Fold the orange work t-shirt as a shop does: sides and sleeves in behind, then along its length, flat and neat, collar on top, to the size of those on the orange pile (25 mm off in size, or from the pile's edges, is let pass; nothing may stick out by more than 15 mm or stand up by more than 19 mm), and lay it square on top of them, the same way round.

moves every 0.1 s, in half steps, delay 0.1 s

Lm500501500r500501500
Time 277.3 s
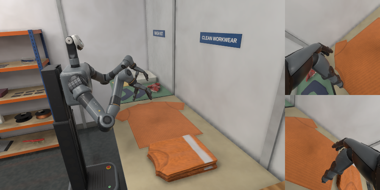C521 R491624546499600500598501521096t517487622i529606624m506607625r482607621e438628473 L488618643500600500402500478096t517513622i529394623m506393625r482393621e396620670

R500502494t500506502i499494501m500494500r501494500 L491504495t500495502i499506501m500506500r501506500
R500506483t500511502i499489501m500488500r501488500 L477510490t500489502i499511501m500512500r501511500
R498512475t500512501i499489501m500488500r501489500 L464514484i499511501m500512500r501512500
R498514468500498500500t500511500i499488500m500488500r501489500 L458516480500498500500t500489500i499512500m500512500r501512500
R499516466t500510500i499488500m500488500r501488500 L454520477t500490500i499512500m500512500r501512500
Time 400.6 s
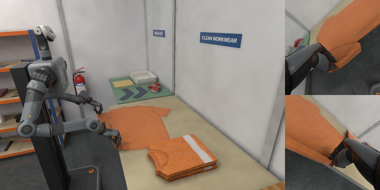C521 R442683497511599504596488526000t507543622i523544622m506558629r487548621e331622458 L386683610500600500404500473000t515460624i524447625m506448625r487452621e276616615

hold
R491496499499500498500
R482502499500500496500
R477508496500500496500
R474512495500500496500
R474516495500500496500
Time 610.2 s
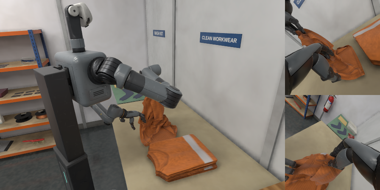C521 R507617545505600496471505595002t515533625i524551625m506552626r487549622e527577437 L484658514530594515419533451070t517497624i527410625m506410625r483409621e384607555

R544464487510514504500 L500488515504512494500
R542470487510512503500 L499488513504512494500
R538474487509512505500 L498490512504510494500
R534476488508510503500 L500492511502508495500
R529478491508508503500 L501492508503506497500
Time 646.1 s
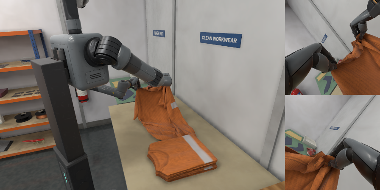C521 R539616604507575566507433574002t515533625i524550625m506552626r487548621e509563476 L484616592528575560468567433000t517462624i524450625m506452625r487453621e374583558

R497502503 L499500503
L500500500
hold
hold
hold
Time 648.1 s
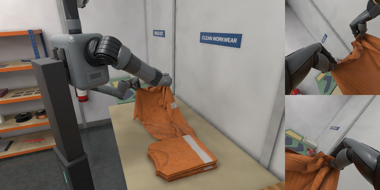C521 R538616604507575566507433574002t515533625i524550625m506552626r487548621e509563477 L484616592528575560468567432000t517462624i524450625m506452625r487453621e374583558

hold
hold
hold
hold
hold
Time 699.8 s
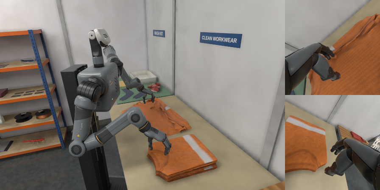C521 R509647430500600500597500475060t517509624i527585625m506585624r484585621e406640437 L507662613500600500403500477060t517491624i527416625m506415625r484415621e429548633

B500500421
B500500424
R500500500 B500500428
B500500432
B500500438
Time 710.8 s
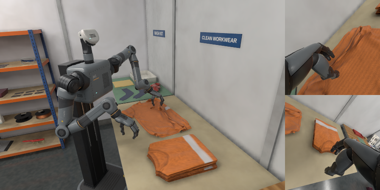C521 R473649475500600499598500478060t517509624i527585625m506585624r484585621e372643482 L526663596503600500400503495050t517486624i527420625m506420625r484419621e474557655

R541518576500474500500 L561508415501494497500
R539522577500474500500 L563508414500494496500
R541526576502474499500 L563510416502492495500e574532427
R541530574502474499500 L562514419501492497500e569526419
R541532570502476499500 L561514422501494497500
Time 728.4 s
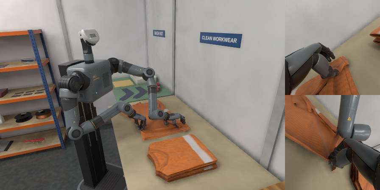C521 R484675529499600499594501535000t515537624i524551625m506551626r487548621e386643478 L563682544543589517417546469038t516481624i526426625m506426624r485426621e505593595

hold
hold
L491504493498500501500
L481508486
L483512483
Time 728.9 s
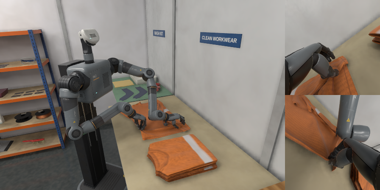C521 R484675529499600499594501535000t515537624i524551625m506551626r487548621e386643478 L561683543544588516417547469038t516481624i526426625m506426624r485426621e505594595

L490512487
L505508496
L515506500
L521504504
L525502507
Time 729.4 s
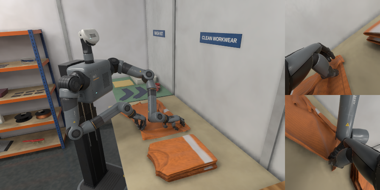C521 R484675529499600499594501535000t515537624i524551625m506551626r487548621e386643478 L562685541544588516417547469038t516481624i526426625m506426624r485426621e504596592

L526500507e502494495
L526498507
L525498507
L521498509
L512498504
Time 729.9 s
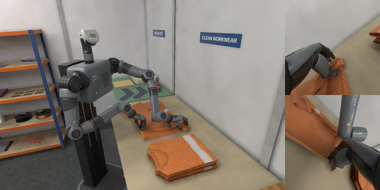C521 R484675529499600499594501535000t515537624i524551625m506551626r487548621e386643478 L569685543544588516417547469038t516481624i526426625m506426624r485426621e504596592

hold
hold
hold
hold
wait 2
L503502503496500512500
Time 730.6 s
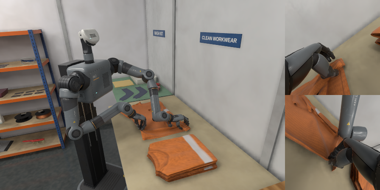C521 R484675529499600499594501535000t515537624i524551625m506551626r487548621e386643478 L570685543544588516417547469038t516481624i526426625m506426624r485426621e504596592

L506504504491500525500
L508504503488500529500
L507504501488500529500
L505504502489502526500
L504502500492502523500
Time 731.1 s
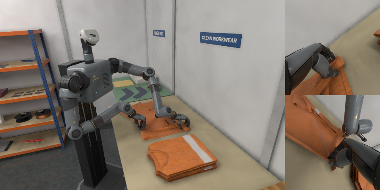C521 R484675529499600499594501535000t515537624i524551625m506551626r487548621e386643478 L571687544521598507409522466038t516481624i526426625m506426624r485426621e506591597

hold
L500500500
hold
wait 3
L497502499501498502500t500495500i499505500m500505500r500506500
L495502498
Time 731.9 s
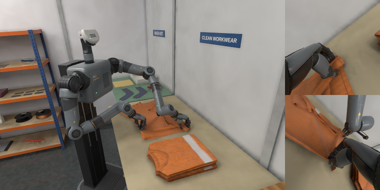C521 R484675529499600499594501535000t515537624i524551625m506551626r487548621e386643478 L571687544515599506407516466038t516480624i526426625m506426625r485426621e506591598

L495500498t500495500i499506500m500505500r501506500
L495500498t500495500i499506500m500505500r501506500
L493500499t500495500i499506500m500505500r501506500
L493500499t500495500i499506500m500505500r501506500e503494497
L495500498t500495500i499506500m500505500r501506500
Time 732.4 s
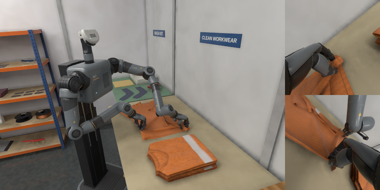C521 R484675529499600499594501535000t515537624i524551625m506551626r487548621e386643478 L569688543515599506408516465021t516472624i525436625m506435625r486436621e506591598

L494500496t500495500i499506500m500505500r501506500
L494500496t500495500i499506500m500505500r501506499
L495500498t500495500i499507500m500505500r501506499
L493502499499500498500t500494500i499507500m500505500r501506500
L493502499t500494500i499508499m500505500
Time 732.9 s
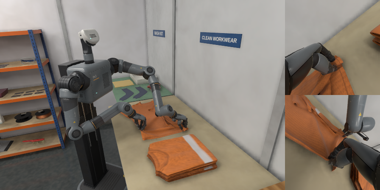C521 R484675529499600499594501535000t515537624i524551625m506551626r487548621e386644478 L568688543515599506408516465006t516466624i524444626m506442625r487445621e506590597

L495500498502500499500t500493500i499508498m500506500r500505500
Lt501494499m500506499r500505499
L497502499t501496499i500504499m500507499
Lt501489497i500505498m500504498
Lt502481495i499509497m500505497r500501500
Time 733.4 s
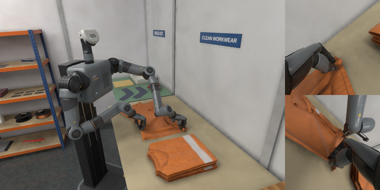C521 R484675529499600499594501535000t515537624i524551625m506551626r487548621e386644478 L567688542516599506408517465002t516466625i524448625m506447626r487452621e506590597

L500500500t503474491i499513495m500506496
Lt503473491i499513495m500508496
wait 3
Lt503474490i499514494
hold
hold
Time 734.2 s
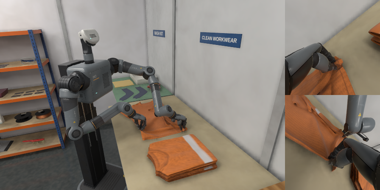C521 R484675529499600499594501535000t515537624i524551625m506551626r487548621e386644478 L567688542516599506408517465001t516464625i524447626m506446626r487451621e506590597

hold
L500498500
R497496499 L500494500499500498500
R497494499500502500500 L500490500
R498494501 L500488500501500497500
R498494501 L502488499
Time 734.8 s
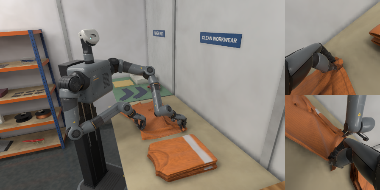C521 R484675529499600499594501535000t515537624i524551625m506551626r487548621e386644478 L567687543516598506408517465001t516463625i524447626m506446626r487451621e506590598

R498494501 L502488499501502497500
R499496498500502500500 L503488501
R498496501 L501488502
R498494501500502500500 L501488502501500497500
R498494501 L500490500
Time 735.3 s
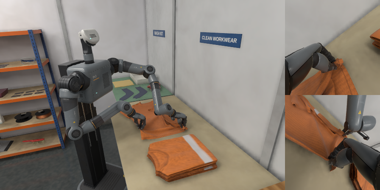C521 R484673529499600500594501534000t515537624i524551625m506551626r487548621e385644478 L567683543518598507408519466001t516463625i524447626m506446626r487452621e507588599

R497496499 L502490499499502498500
R497496499500502500500 L503488501
R498494501 L503488501501500497500
R498494501 L503488501
R498494501 L502490499501502497500
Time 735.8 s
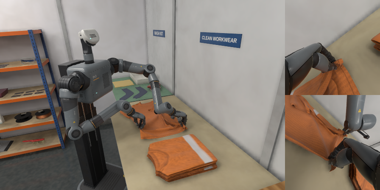C521 R483672529499600500595501532000t515537624i524551625m506551626r487548621e385644479 L568680543520598507408521467001t516463625i524447626m506446626r487452621e507587600

R498494501500502500500 L504490500
R498494501 L503490501
R497496499 L503488501e503488501
R497496499500502500500 L503488501501502497500e502488499
R497496499 L504488500
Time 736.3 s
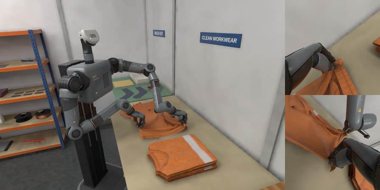C521 R483671529500600500595501531000t515537624i524551625m506551626r487548621e385644479 L569677543521597507408523468001t516463625i524447626m506446626r487452621e507585601

R498494501 L504490500
L505490502501500497500
R500494500500502500500 L504490500
R498494501 L504490500
R498494501 L504488500499502498500
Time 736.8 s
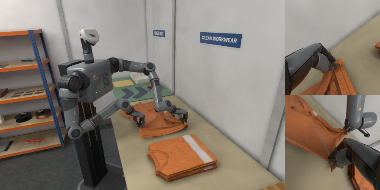C521 R482669529500600500595501530000t515537624i524551625m506551626r487548621e385643479 L570675543524597508408525469001t516463625i524447626m506446626r487452621e507583601

R497496499 L503488501501502497500
R497494499500502500500 L503490501
R498494501 L507492501501502497500
R498494501 L507492501
L505490502
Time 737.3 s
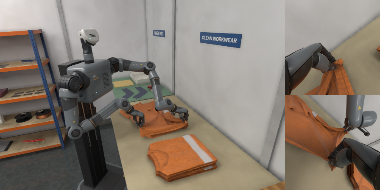C521 R482668529500600500596501529000t515537624i524551625m506551626r487548621e385644480 L572672544526596508408527471001t516463625i524447626m506445626r487452621e508582602

R498496501500502500500 L505490502499500498500
R498494501 L505490502501500497500
R498494501 L505490502
R497494499499502498500 L507490501501502497500
R497494499 L507492501
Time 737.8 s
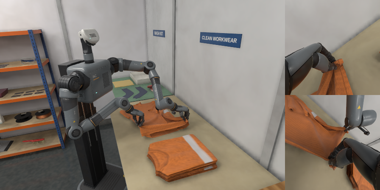C521 R482666529500600500596500528000t515537624i524551625m506551626r487548621e384644480 L573669544527596508409528471001t516463625i524447626m506446626r487452621e508580603

R498496501 L507492501
R498494501 L507492501499500498500
R498494501500502500500 L507492501501502497500
R498494501 L507492501501502497500
R497494499 L509490501
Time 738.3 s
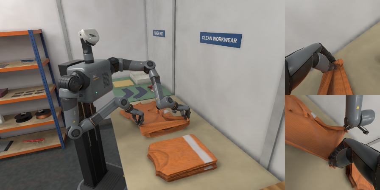C521 R481665529500600500596500526000t515537624i524551625m506551626r487548621e384644481 L575667545529595509409530472001t516463625i524447626m506446626r487452621e508580603

L509490501501500497500
R499496498500502500500 L507492501
R498494501 L508492503501502497500e502490499
R498494501 L510492503
R498494501500502500500 L510492503
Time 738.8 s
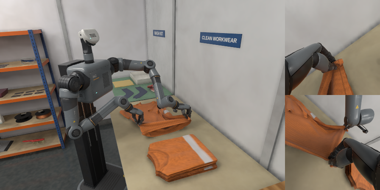C521 R481664529500600500597500525000t515537624i524551625m506551626r487548621e384644481 L578665545531595509409532474001t516463625i524447626m506446626r487452621e508578603

R497494499 L510492503501500497500
R497496499 L508492503
R497496499 L507494501499502498500
R498494501501502502500 L509494501499502498500
R496494501 L510494503501502497500
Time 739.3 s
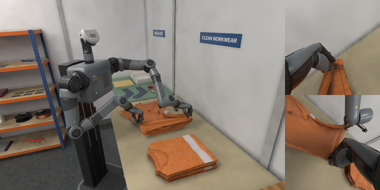C521 R481663529501600500597500525000t515537624i524551625m506551626r487548621e384644481 L580663546532594509409533474001t516463625i524447626m506446626r487452621e508577604

R498494501500502500500 L510494503
R497496499 L510494503501500497500
R496496500 L510494503500500496500
R500502500 L496502500500500500500
R500504500
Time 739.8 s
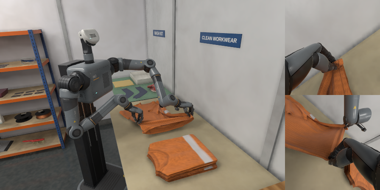C521 R480661529500600500597500523000t515538624i524551625m506552626r487548621e385644482 L582661546534593509410536475001t516463625i524446626m506446626r487452621e508577604

L497502499
Rm500491495
hold
hold
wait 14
L503502501t503477492i499515495m500508496
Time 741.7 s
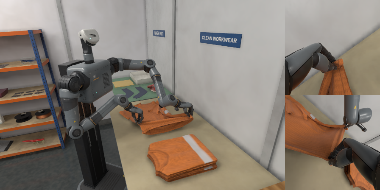C521 R480662529500600500597500523000t515538624i524551625m506552626r487548621e385644482 L581662546533594509410535475001t516463625i524446626m506446626r487452621e508577604

L504504500t502480493i499513495m500507496
L504506500t502482495i499512496m500506497
L505506502t502484495i499511496
L505504502t502484495
L505504502t502485496i499509497m500505498
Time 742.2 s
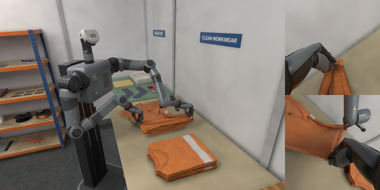C521 R480662529500600500597500523000t515538624i524551625m506552626r487548621e385644482 L582663546533594509410535475001t516466625i524449625m506447625r487452621e508578603

L505504502
L505504502t502484496
L503504501i499507498
Lt502485496
hold
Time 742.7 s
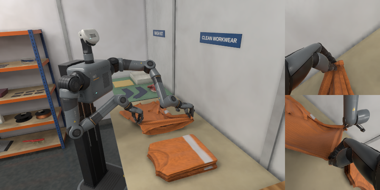C521 R480662529500600500597500523000t515538624i524551625m506552626r487548621e385644482 L583664546533594509410535475001t516466626i524448625m506448625r487452621e508579603

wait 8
R497506497 L502506499
R498512494 L504510500
R498514494 L506512498
R496512495 L506512498
R496514495 L506512500
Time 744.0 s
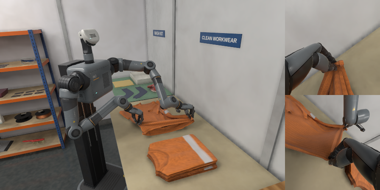C521 R480664529500600500597500523000t515538624i524551625m506552626r487548621e383644481 L584666546533594509410534475001t516466626i524448625m506448625r487452621e508581602

R498514494 L506512500
R498514494 L506512500
R496516495 L506512498
R496516495m500490495 L506512500
R496514495 L506512500m500502499
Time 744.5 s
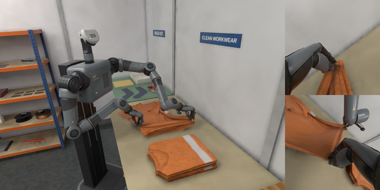C521 R480667527500600500597500523000t515538624i524551625m506552626r487548621e382644481 L585669545533594509410534475001t516466626i524448625m506449625r487452621e508583600

R496514495 L506510500
R496514495 L506510500
R498514494 L506512498
R498514494 L506512498
R498514494 L504512499
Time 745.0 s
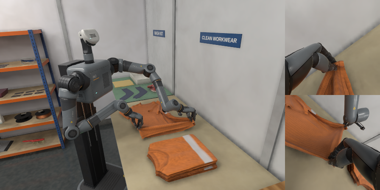C521 R479671526500600500597500523000t515538624i524551625m506551626r487548621e380643480 L587672545533594509410535475000t516466626i524449625m506449625r487452621e507586598

R499512496 L504510499
R499506498 L504506499
hold
hold
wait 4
R501510491 L504502499499500498500t502484496i499507498m500503499
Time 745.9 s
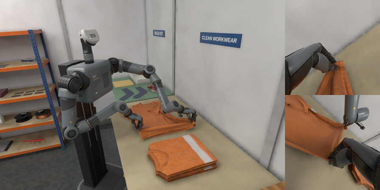C521 R479673525500600500597500523000t515538624i524551625m506551626r487548621e379643479 L588674545533594509410535475000t516466626i524449625m506449625r487452621e507588597

R502520484500498500500t504521492 L507506495t503479494i499510497m500504498
R504524483i499488495 L507508495t503475491i499512495m500505497
R504524483500498500500m500492496 L507506495501500497500
R504522483t504521493 L507506495m500506497e498502486
R502522484500498500500 L505506496
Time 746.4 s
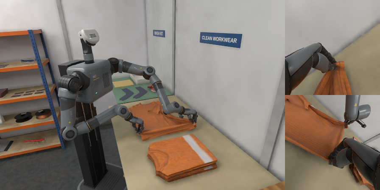C521 R480679522500600500597500525000t515538624i524551625m506551626r487548621e378643477 L589676544535593509410536475000t515465625i524450625m506449625r487452621e506589595

R503522486t504520493 L505506496t504474492
R503520486501498502500 L505506496
R503520486500498504500 L504506494
R506522487 L504508494
R506522489498500505500 L504508494i499512495
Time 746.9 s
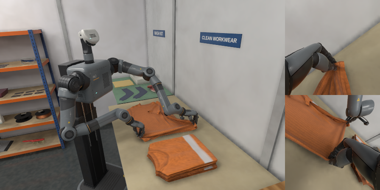C521 R481684518498600500596502526000t515539624i524552625m506552626r487548621e378642474 L591677542535593509410536475000t515465626i524450625m506449625r487452621e506591592

R504520490498498505500 L505506496
R502510495500498504500 L501504497
Li499512495
hold
hold
hold
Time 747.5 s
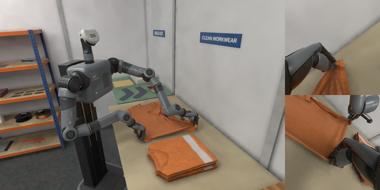C521 R482688516495600499596505527000t515539624i524552625m506552626r487548621e380642473 L591679541535593509410536475000t515464625i524448625m506448625r487452621e505593590

hold
L490486491500500504500
L475472482499500507500
L467470477499502507500
L464474476
L458480470
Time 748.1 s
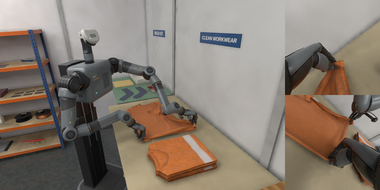C521 R482688516495600499596505527000t515539624i524552625m506552626r487548621e380642473 L586674538531595508409532475000t515464625i524449625m506448625r487452621e507587593

L454484467e504484494
L452488466501500497500e503488486
L451494464502500495500e500498483
L451504464501500493500e496510480
L454514465501500493500e494518474
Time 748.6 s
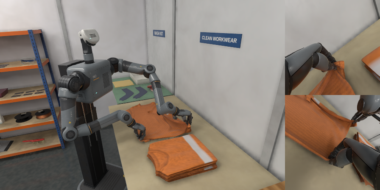C521 R482688516495600499596505527000t515539624i524552625m506552626r487548621e380642473 L573670529534594509410535475000t515464625i524449625m506448625r487452621e507586589

L456524466503500492500e490526465
L457530468503500490500e488530460
L458534471503500490500e485532463
L462534474503500492500
L466532479502500495500
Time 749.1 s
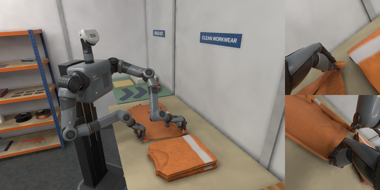C521 R482688516495600499596505527000t515539624i524552625m506552626r487548621e380642473 L562678520541590511413543476000t515464625i524449625m506448625r487452621e503594580

R500500500 L472530483500500496500
L480524489500500496500
L485520491501500497500
L491514493501500497500e491508484
L494510496e496500484
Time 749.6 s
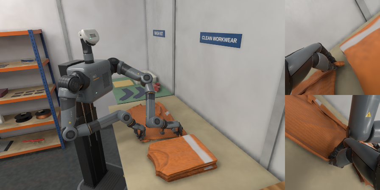C521 R482688516495600499596505527000t515539624i524552625m506552626r487548621e380642473 L556685516544589512414546476000t515464625i524449625m506448625r487452621e500599575

hold
hold
hold
L500500500
L499500503
L497502508
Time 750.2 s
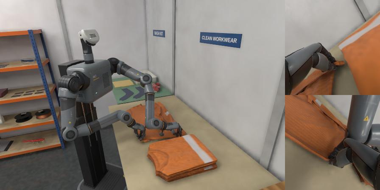C521 R482688516495600499596505527000t515539624i524552625m506552626r487548621e380642473 L555686516545588512415547477000t515464625i524449625m506448625r487452621e500599574

L495502515499500503500
L492502518498500505500
L493500520
L495500519500500504500
L494502517500500504500
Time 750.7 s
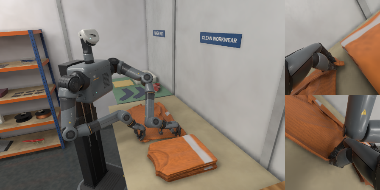C521 R482688516495600499596505527000t515539624i524552625m506552626r487548621e380642473 L554686520543590511413544476000t515464625i524449625m506448625r487452621e502598579

L494502517498500505500
L494502517
L496500510
hold
hold
